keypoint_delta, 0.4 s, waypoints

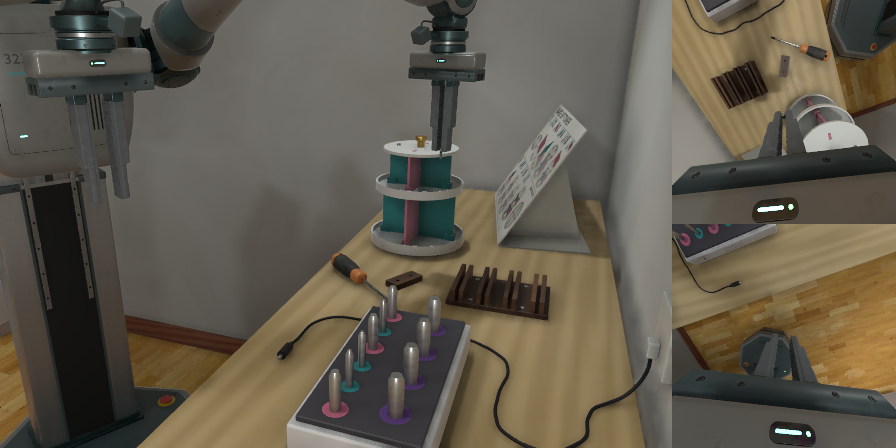R -282 184 671, 0 100 0, -74 0 -67, 22. L 197 203 1049, -1 100 0, -82 -1 58, 8. Base. Camera 456, 0 32 95, 100 1 0

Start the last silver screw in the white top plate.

R500500501 L529471603504500490496500508 B500500500
